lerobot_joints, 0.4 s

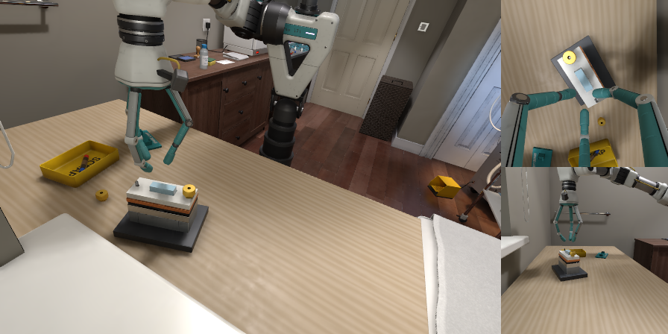R joints 121 19 -117 74 117 -79 95, 717 -105 936, 0 1 -100, 67 -74 -1, 32, tips 0 -22 200, 19 11 199, -19 11 199. Torso joints 258. Base. Camera 1042 172 1214, -80 -22 -55, -35 93 14
{"j1.pos": 120.7, "j2.pos": 18.7, "j3.pos": -117.2, "j4.pos": 74.0, "j5.pos": 117.3, "j6.pos": -79.1, "j7.pos": 95.3, "grip.pos": 18, "thumb_x.pos": 0.0, "thumb_y.pos": -22.3, "thumb_z.pos": 199.6, "index_x.pos": 18.9, "index_y.pos": 10.6, "index_z.pos": 199.0, "middle_x.pos": -19.5, "middle_y.pos": 11.4, "middle_z.pos": 199.2, "t1.pos": 257.6, "forward.pos": 0.0, "left.pos": 0.0, "turn_left.pos": 0.0}

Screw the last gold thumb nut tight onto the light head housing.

{"j1.pos": 116.3, "j2.pos": 28.1, "j3.pos": -113.4, "j4.pos": 76.4, "j5.pos": 109.8, "j6.pos": -81.1, "j7.pos": 37.6, "grip.pos": 18, "thumb_x.pos": 0.0, "thumb_y.pos": -22.6, "thumb_z.pos": 199.7, "index_x.pos": 19.2, "index_y.pos": 10.9, "index_z.pos": 199.1, "middle_x.pos": -19.8, "middle_y.pos": 11.6, "middle_z.pos": 199.3, "t1.pos": 257.7, "forward.pos": 0.0, "left.pos": 0.0, "turn_left.pos": 0.0}
